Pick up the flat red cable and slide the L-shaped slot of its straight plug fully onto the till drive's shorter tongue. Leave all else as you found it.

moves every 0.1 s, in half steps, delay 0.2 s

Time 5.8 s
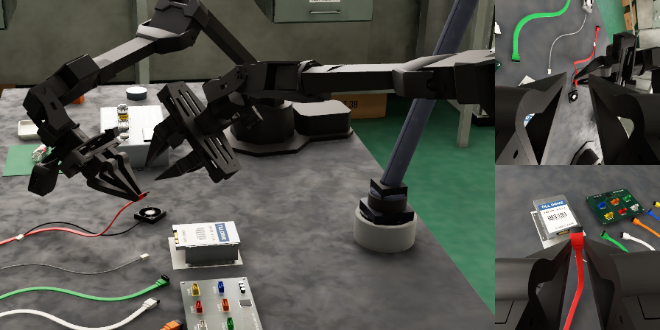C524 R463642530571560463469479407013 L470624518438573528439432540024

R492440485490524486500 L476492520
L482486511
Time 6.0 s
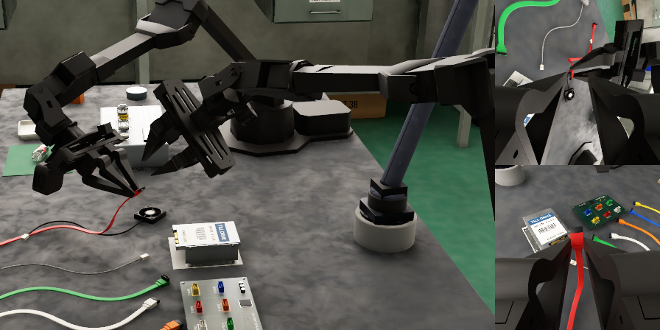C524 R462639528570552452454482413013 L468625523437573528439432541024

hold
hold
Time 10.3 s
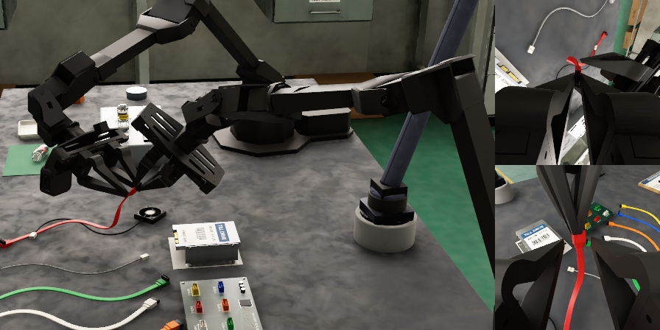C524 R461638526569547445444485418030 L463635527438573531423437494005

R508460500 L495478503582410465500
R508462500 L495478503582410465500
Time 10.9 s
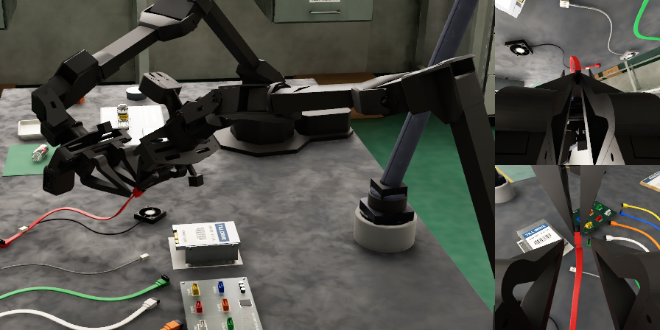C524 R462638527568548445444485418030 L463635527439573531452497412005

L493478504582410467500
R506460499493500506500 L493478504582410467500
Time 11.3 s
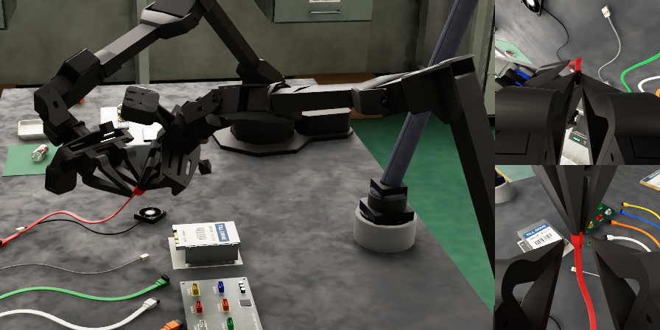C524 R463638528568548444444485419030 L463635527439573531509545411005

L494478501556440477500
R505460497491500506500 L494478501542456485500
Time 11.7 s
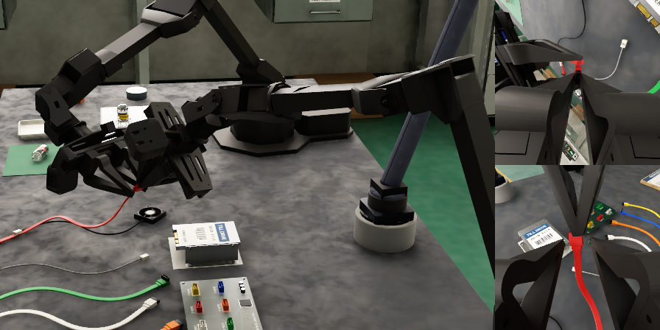C524 R463638528568548444444485419030 L463635527439573531554567450005

L494478501507496502500
R503460495493500506500
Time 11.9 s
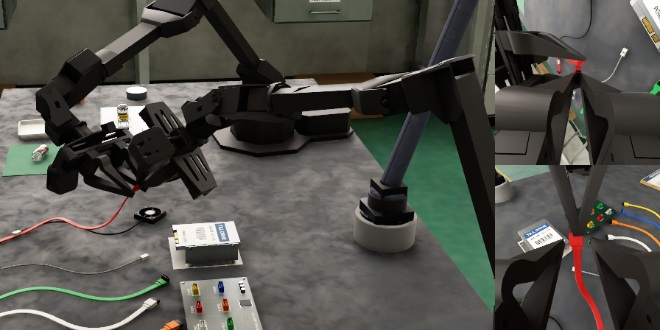C524 R463638528567548444444485419030 L463635527439573531562569461005

hold
hold
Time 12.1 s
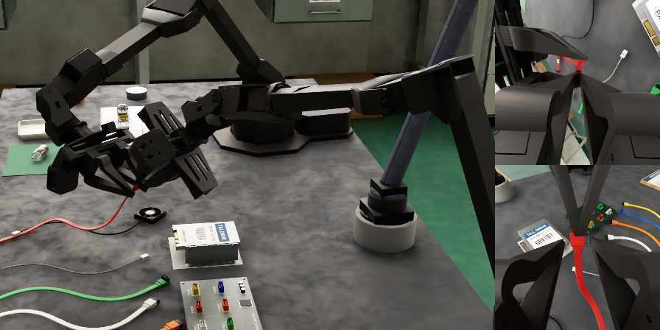C524 R463639528567548444444485419030 L463635527438572531563569463005

hold
hold
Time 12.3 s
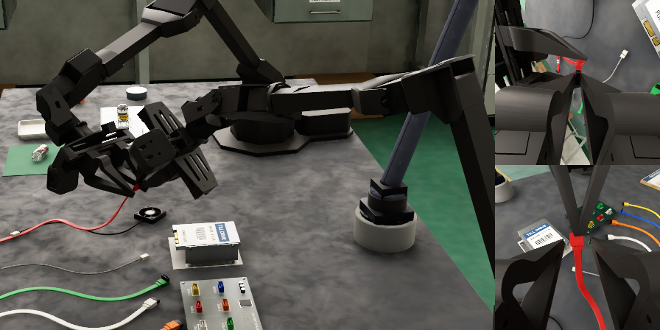C524 R463639528567548444444485419030 L463635527438573531563569463005

hold
hold
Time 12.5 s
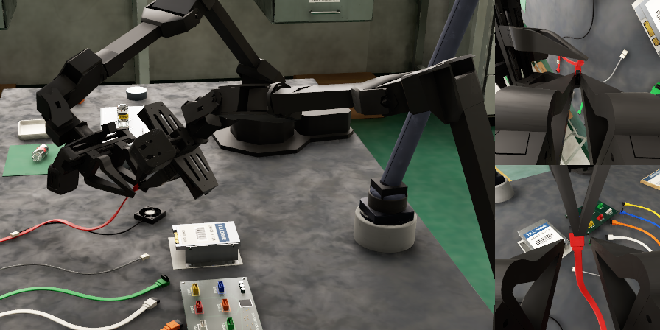C524 R463639528567548444444485419030 L463635527438573531563569463005

R501460496
R499468496495498505500
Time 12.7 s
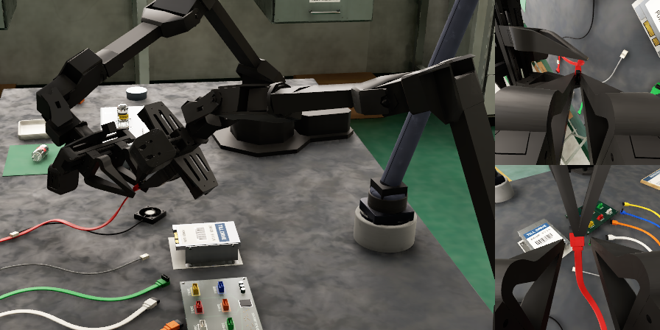C524 R463639528567548444444485419030 L463635527438573531563569463005

R495476495497496503500
R493474496
R493476498497496503500
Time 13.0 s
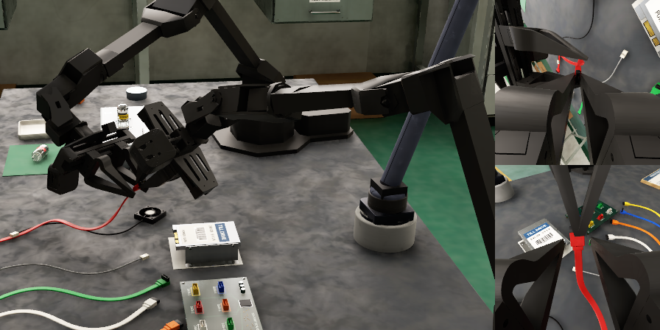C524 R463639528567549445444485419030 L463635527438573531563569463005

hold
hold
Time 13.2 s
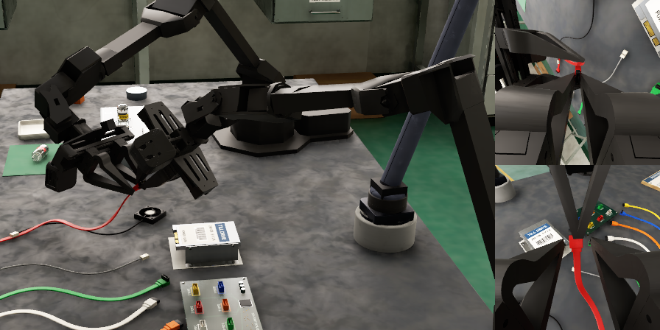C524 R463637528568549445445485418030 L463635527438573531563569463005

hold
R495482497496500501470
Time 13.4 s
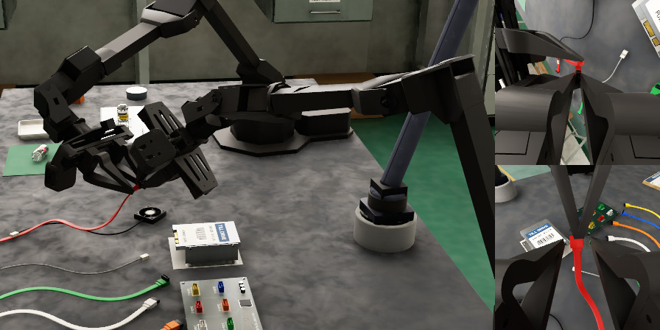C524 R463637528568549446446485417030 L463635527438573531563569463005

hold
hold
hold
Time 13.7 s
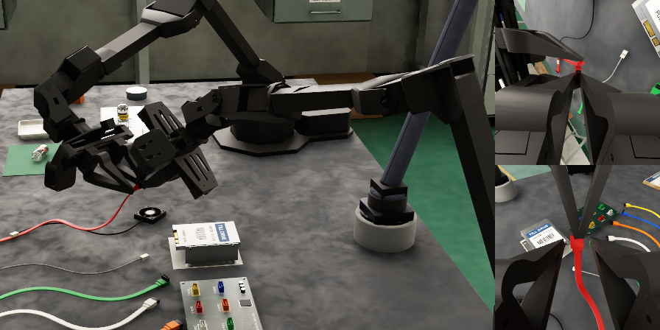C524 R463637528568549446446485417026 L463635527438573531563569463005

hold
hold
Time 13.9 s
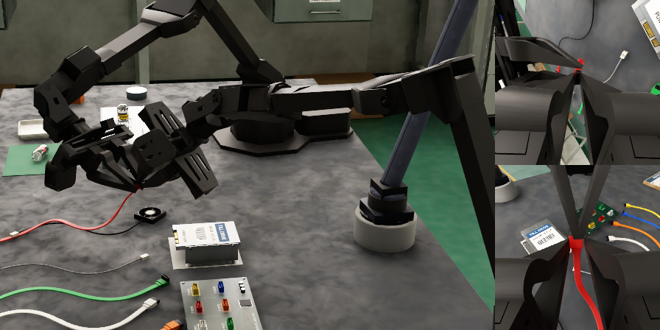C524 R463637528569549446446485417015 L463635527439573531563569463005

hold
hold
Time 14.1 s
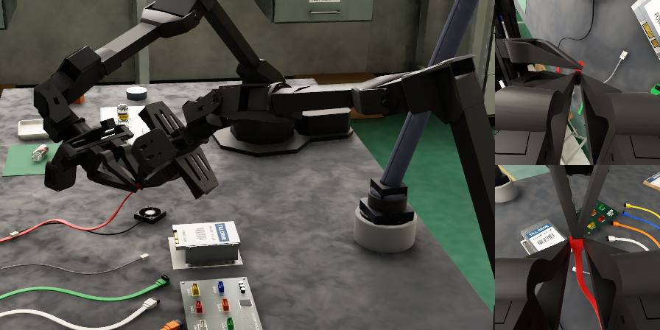C524 R463637528569549446446485417014 L463635527439573531563569463005

hold
hold
L491478498503500503517
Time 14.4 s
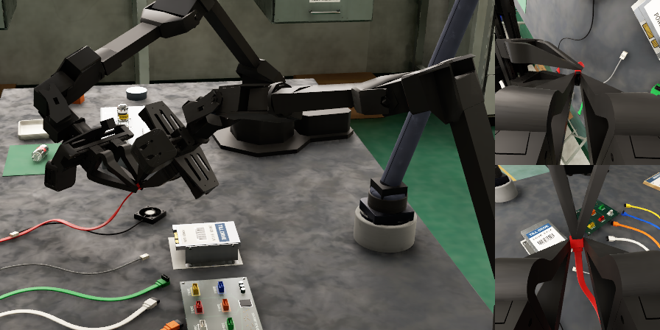C524 R463637528569549446446485417014 L463635527439573531563569463005

hold
hold
hold
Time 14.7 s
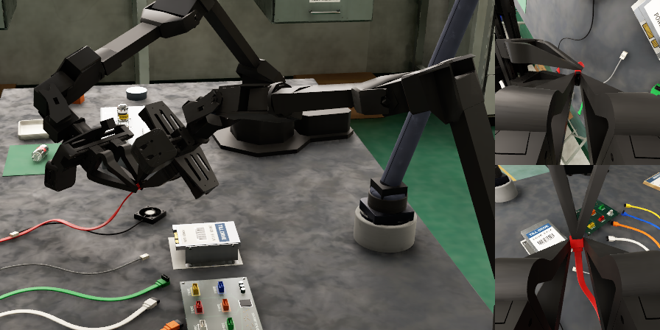C524 R463637528569549446446485417013 L464635527439573531563569463006

hold
hold
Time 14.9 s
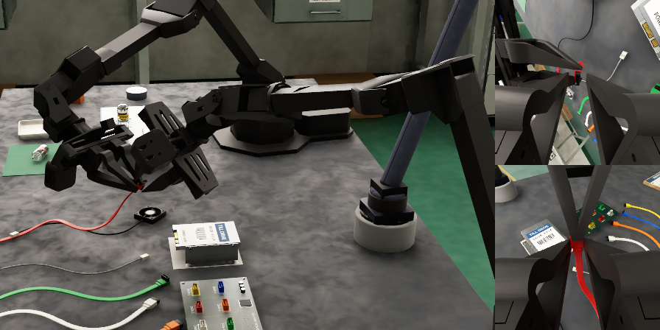C524 R463637528569549446446485417013 L463635527439573531563569463022

L500470500503500505500
L512454499
L527436485500506508500
L542416462495512512500
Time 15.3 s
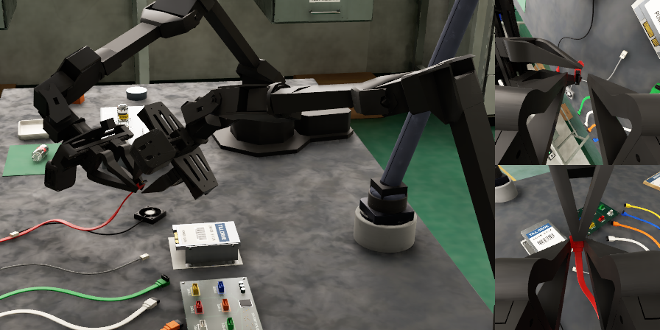C524 R463637528569549446446485417013 L463635527439573531563569463022

R497484495498498507500 L545404435486524518500
R500488492499492513500 L542408405475536523500
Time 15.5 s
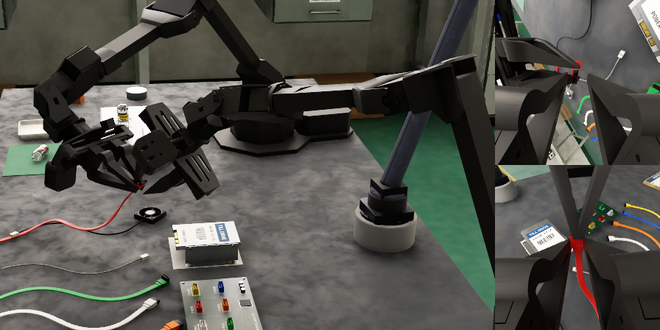C524 R463637528569549446446485417013 L465635526439573531563568463022

R505498488503480526500 L533420380466546527500
R513514486507466542500 L526426366462550528500
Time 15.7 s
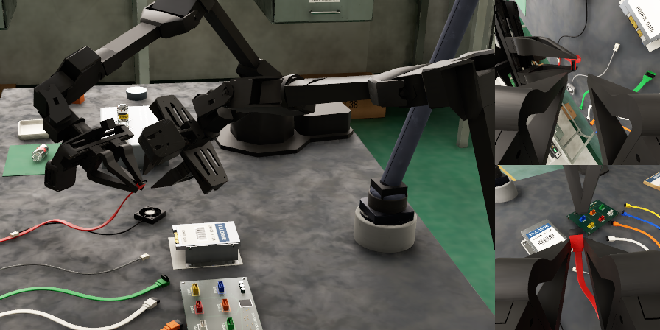C524 R463637528568549446446485417013 L469630522439573531558568456022

R518528483512456557500 L528432367462548528500
R518536483515448566500 L531438379463544526500
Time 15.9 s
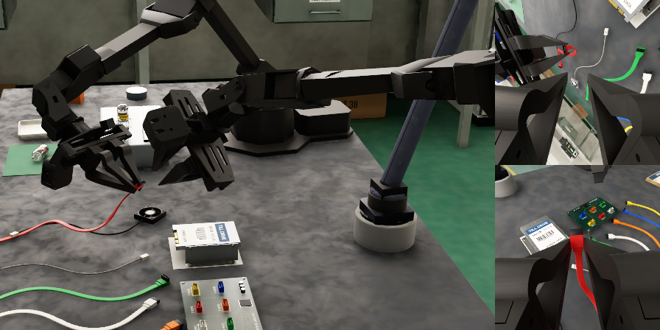C524 R463638528567553449449483415013 L472625514439572532547565441022

R516540481518446572500 L531448401471536522500
R512542482519444574500 L523456428480528518500
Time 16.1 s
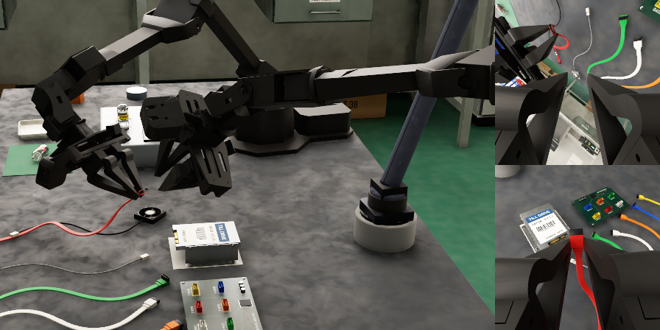C524 R464641527565564459461481410013 L474622502439572532532559426022

R511546485520446571500 L517466454488516511500
R512552489519450565500 L510472475496508507500
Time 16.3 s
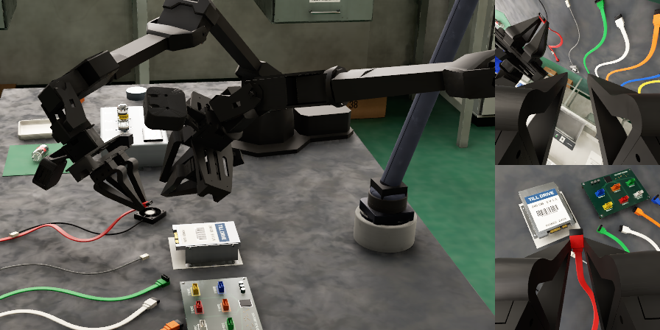C524 R465646526556578472479481404013 L476619494438572531518552417022

R515542492513462552500
R517518494505478534500 L503476495
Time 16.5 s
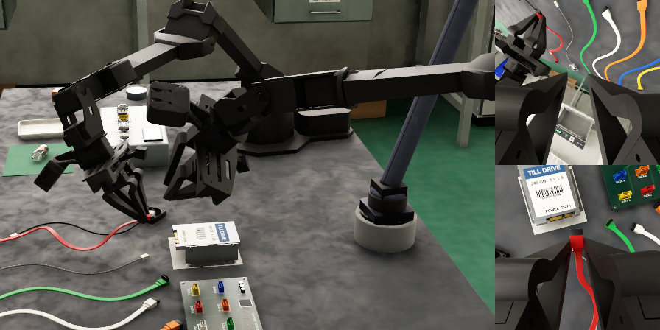C524 R467651525543589486497485401013 L477618489438572531511548413022

R511496495497492519500
R503480497494498510500
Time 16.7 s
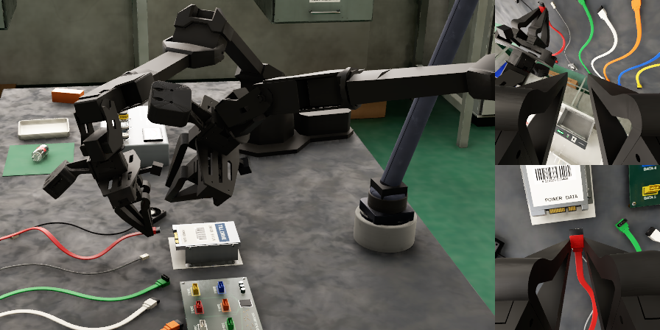C524 R468656525530595496512492401013 L478618488438572531511547412022

hold
hold
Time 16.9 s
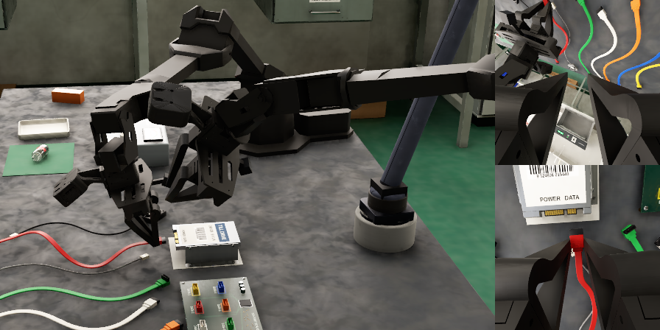C524 R470660525525597499516495401013 L478618488438572531511547412022

hold
hold
